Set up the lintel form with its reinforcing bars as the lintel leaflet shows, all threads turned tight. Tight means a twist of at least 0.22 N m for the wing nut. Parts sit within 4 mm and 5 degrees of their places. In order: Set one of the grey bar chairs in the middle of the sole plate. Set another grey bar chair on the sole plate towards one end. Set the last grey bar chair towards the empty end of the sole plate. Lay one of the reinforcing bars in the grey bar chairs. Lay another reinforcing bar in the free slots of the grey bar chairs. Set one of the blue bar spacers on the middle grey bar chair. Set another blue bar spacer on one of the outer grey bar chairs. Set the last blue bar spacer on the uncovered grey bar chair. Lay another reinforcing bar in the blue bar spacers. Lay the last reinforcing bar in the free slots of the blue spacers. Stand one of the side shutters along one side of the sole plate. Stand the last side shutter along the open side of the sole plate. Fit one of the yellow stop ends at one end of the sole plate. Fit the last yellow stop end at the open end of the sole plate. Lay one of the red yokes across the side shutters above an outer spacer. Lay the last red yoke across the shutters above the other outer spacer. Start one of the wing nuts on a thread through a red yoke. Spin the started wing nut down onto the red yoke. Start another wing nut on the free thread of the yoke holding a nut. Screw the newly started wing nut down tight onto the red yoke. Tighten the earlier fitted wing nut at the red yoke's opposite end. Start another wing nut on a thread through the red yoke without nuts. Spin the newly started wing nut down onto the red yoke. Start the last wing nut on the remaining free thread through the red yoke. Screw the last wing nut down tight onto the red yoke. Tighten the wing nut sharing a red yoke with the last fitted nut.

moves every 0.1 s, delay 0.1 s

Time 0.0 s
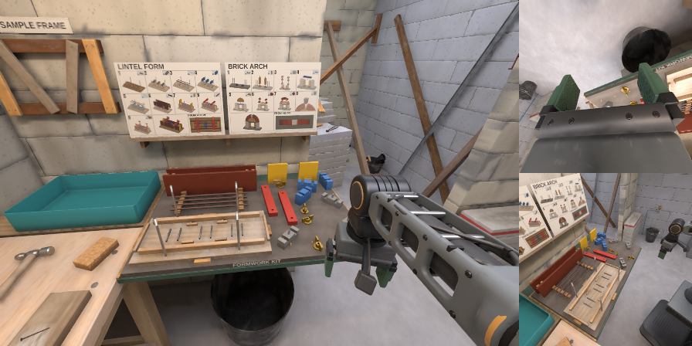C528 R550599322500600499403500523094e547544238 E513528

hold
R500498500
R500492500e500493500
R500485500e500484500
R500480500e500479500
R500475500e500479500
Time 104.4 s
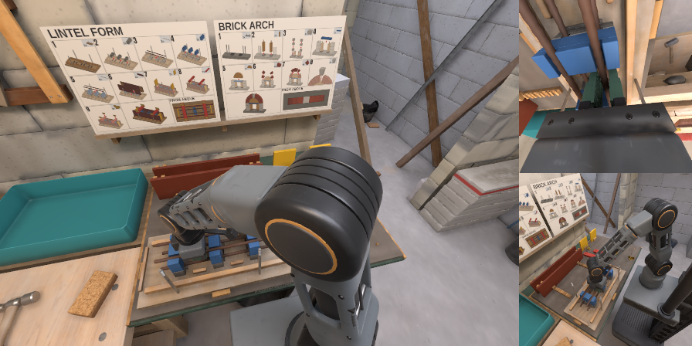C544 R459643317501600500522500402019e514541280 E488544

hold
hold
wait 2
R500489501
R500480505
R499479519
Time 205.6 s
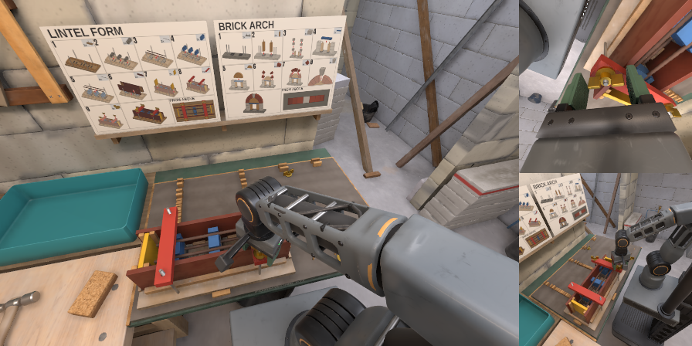C544 R501625310500600500415500553061e549541249 E488544

hold
R500500500500500500460
R500500500500500499460
R500500500500504499490
R500500500500523500490
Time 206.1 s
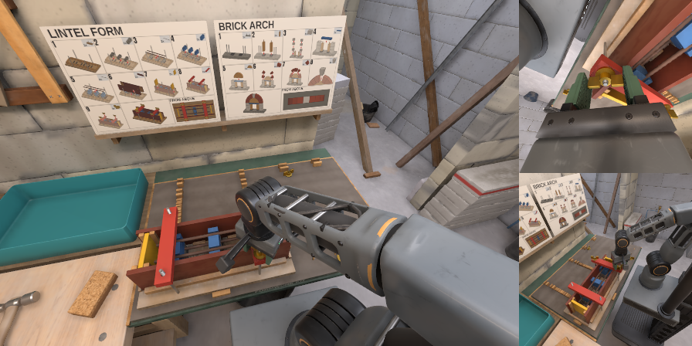C544 R500625310500600500414500552051e549541249 E488544

R500500500500543500490
R500500500500552500500
R500500500500553500500
R500500500500543500500
R500500500499531500500
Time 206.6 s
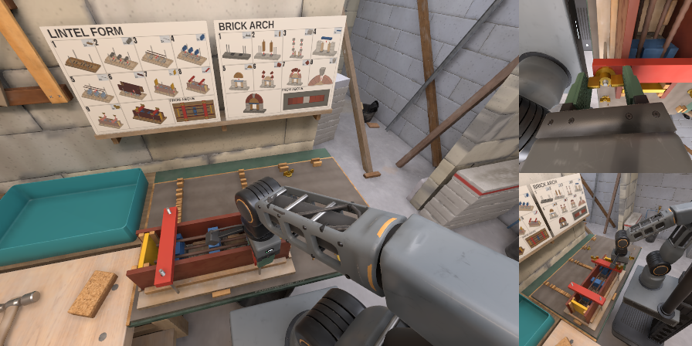C544 R500625310500600500471500596051e549541249 E488544

R500500500499524500500
R500500500499521500500
R500500500500514500500
hold
hold
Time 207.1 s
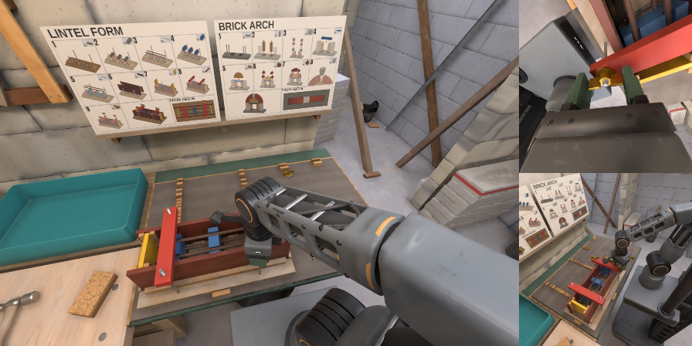C544 R500625310500600500511500599051e549541249 E488544

R501500500500503500511
hold
hold
hold
hold
hold
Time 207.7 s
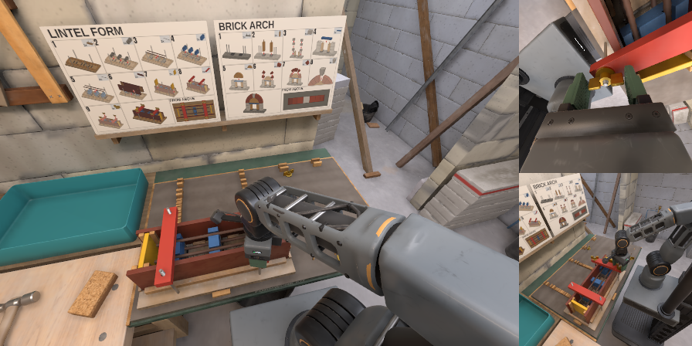C544 R501625310500600500513500599062e549541249 E488544

hold
hold
R500490500
R499480502500499500500
R498478510500494500500
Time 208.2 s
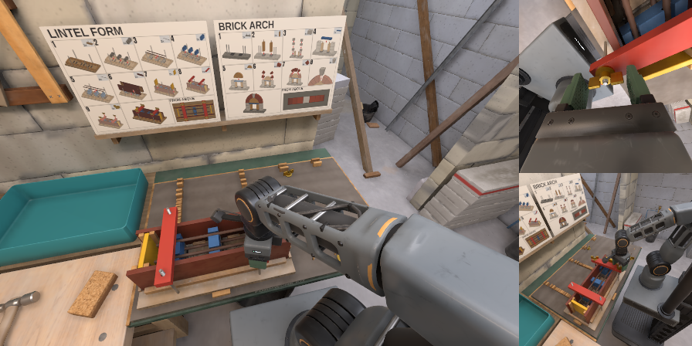C544 R501623310500600500514500599062e549541248 E488544

R495482522500487500503
R491490539500478500500
R488496553500470500500
R487500559500467500500
R487501560501466500503
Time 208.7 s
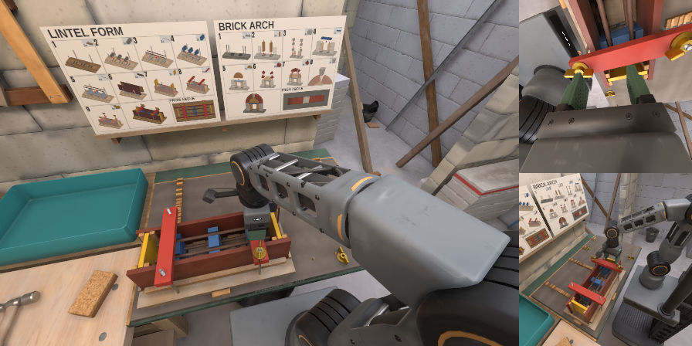C544 R497615326500600500482501598062e540538258 E488544

R488502553501469500500
R490504544501474500500
R494507529501483500500
R497509516501491500500
R499506506
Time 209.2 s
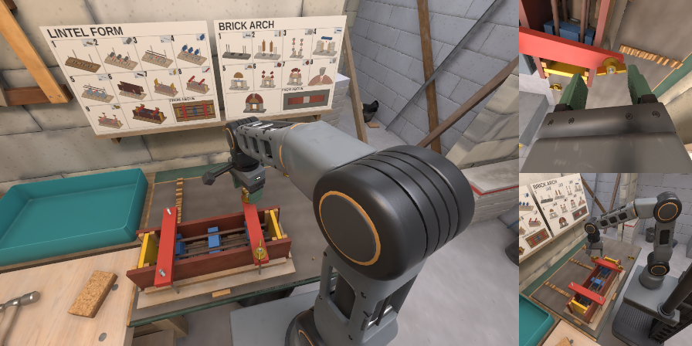C544 R492617351500600499437501577065e528539280 E488544

R499502502500499500500
hold
hold
hold
R500506499500502500500
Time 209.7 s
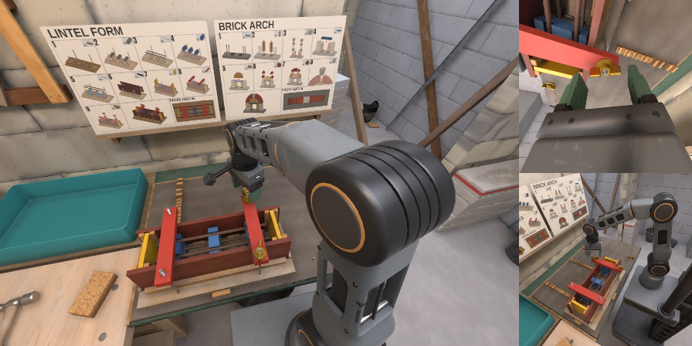C544 R491619353500600500434500575065e526539282 E488544

R500512500500504500500
R500515500500504500500
R500514500500504500460
R500508500500502500460
R500502500500501500460
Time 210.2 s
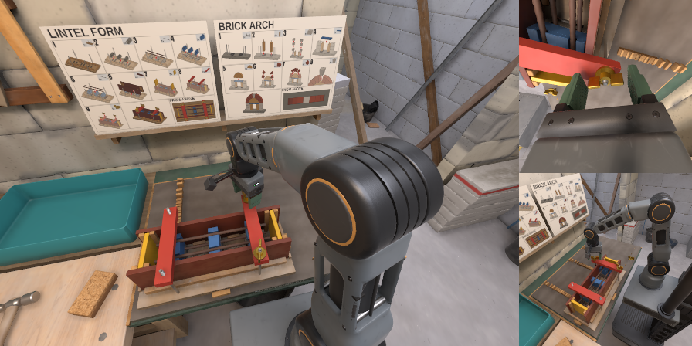C544 R491625353500600500439501579065e526540284 E488544

R500500500500500500460
R500500500500500500460
R500500500500500500490
R500500500500502500490
R500500500500514500490
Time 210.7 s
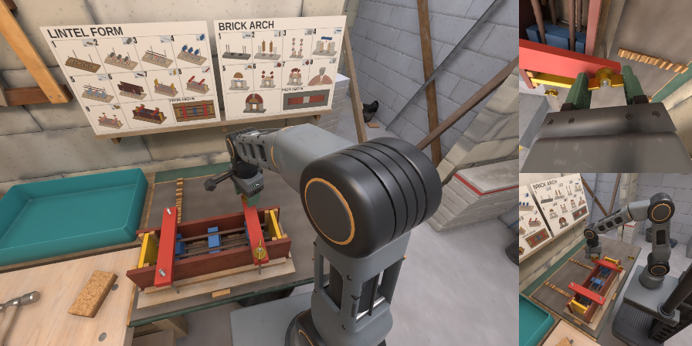C544 R491625353500600499440501580051e525540284 E488544

R500500500500526500500
R500500500500529500500
R500500500500527500500
R500500500500525500500
R500500500500521500500
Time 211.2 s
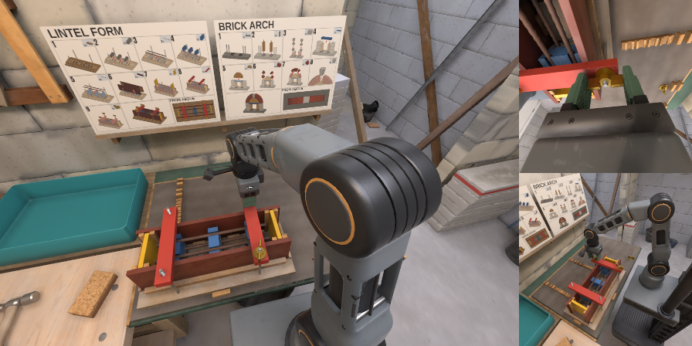C544 R491625353500600499479501598051e525540284 E488544

R500500500500514500500
hold
hold
R500500500500503500511
hold
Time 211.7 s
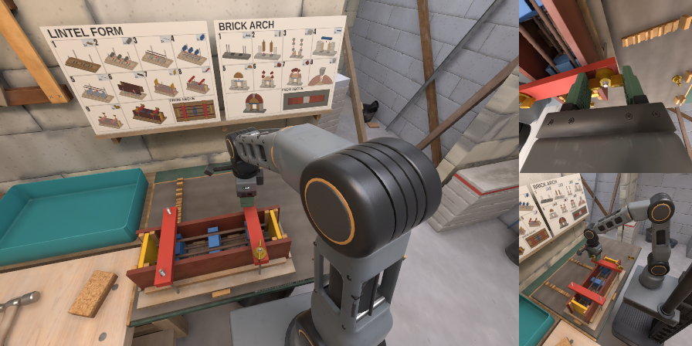C544 R491625353500600500493501600051e525540284 E488544

hold
hold
hold
hold
R501490500
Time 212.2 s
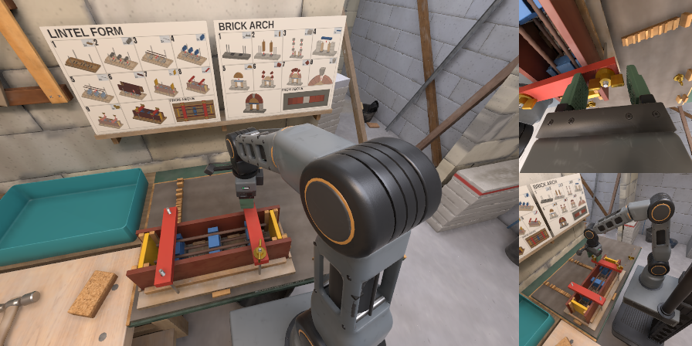C544 R491625353500600500495501600062e525540284 E488544

R502480501500498500500
R506479509500492500500
R512487519500484500500
R520499534500471500500
R528507544500461500512
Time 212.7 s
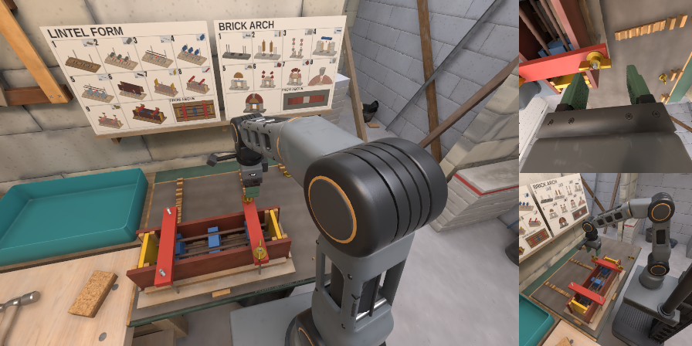C544 R496618361500600500470500595062e526540287 E488544

R533512551501455500500
R534514554501453500500
R535514554501453499500
R535515554501453499500
R534515553501453500500
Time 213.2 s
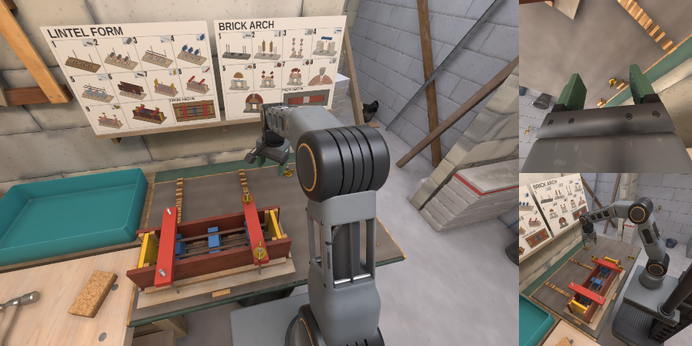C544 R515625389500600500408500539074e527550309 E488544

R534517553501453500500
R532523551501455500500
R529529546501459500500
R522534535501469499500
R515536523501480499500
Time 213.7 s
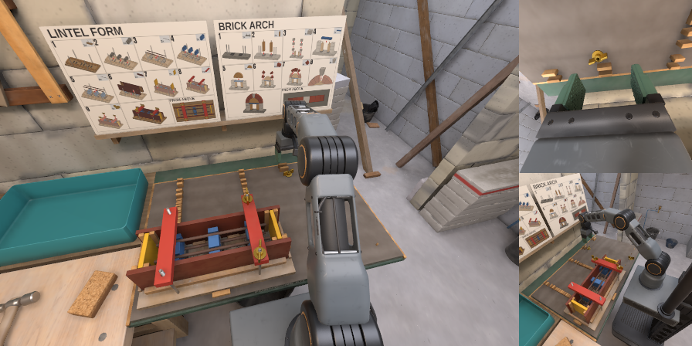C544 R530636412499600499405499468074e531567328 E488544

R508529513501489500500
R502520505
R500510501501499500500
hold
hold
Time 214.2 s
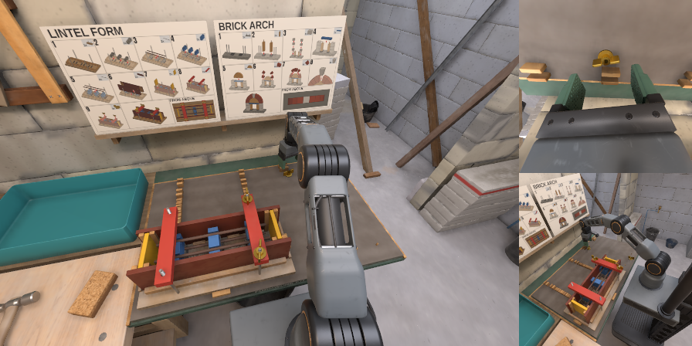C544 R533648417499600500411500454074e533577335 E488544

hold
hold
R499510501500500499500
R499520501
R499527501499500499500
R500527500
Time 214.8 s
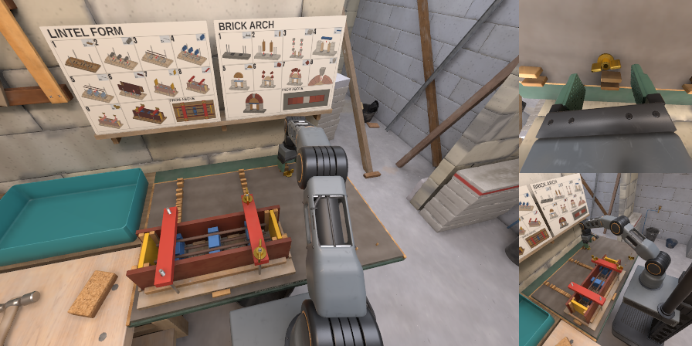C544 R533655417501600500411500455074e533580337 E488544

R500524500
R500518500
R500509500
hold
hold
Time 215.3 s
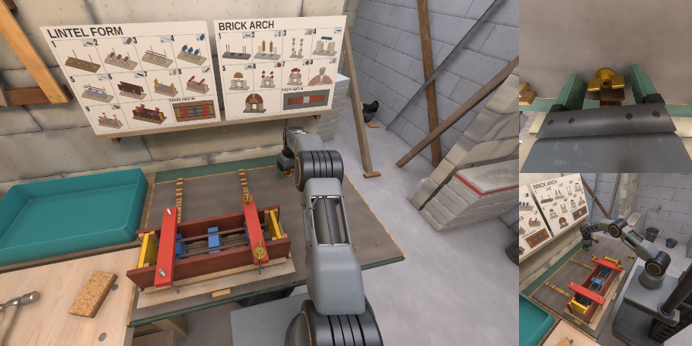C544 R533663418501600500411501455074e533583338 E488544

R500500500500500500460
R500500500500500500460
R500500500500500500460
hold
R500500500500500500460
R500500500500500500460
R500500500500500500460
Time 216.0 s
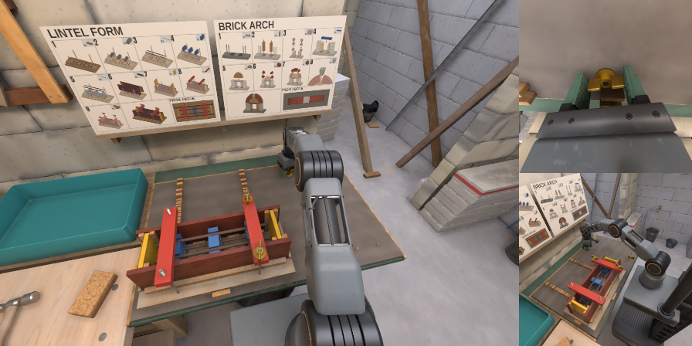C544 R533663418501600500411501455052e533583338 E488544

R500500500500500500490
R500500500500500500490
R500500500500500500490
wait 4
R499488499500499500500
R496476496500498500500
R484466487500493500500
R472463478500487500500
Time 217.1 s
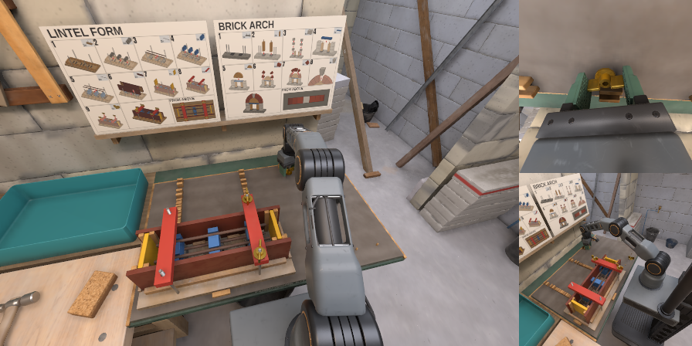C544 R531656416501600500412501452051e531577335 E488544

R462466470500483500500
R456473465500480500500
R453478463499478500500
R452478463499478500500
R453479463499478500500
